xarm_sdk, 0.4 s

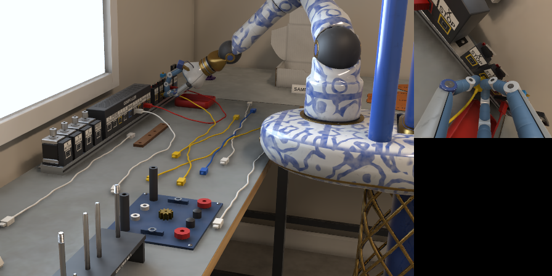R 619 -339 57, 82 2 -57, 26 -90 35, 5, tips 0 -14 146, 2 1 140, -10 11 145. Base. Camera -40 1513 527, 26 -92 -31, -96 -28 2
arm.set_servo_cartesian([619.0, -339.3, 57.0, 148.5, -48.3, 40.6])
arm.set_gripper_position(28)
arm.move_thumb(0.0, -13.9, 145.6)
arm.move_index(2.3, 1.2, 140.2)
arm.move_middle(-9.6, 10.8, 145.3)
base.move(0.0, 0.0, 0.0)

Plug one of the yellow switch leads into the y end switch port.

arm.set_servo_cartesian([618.7, -337.8, 56.6, 140.8, -57.2, 46.7])
arm.set_gripper_position(0)
arm.move_thumb(0.0, 0.1, 138.6)
arm.move_index(-2.7, -1.8, 137.2)
arm.move_middle(4.4, -4.2, 134.3)
base.move(-0.1, 0.0, 0.0)
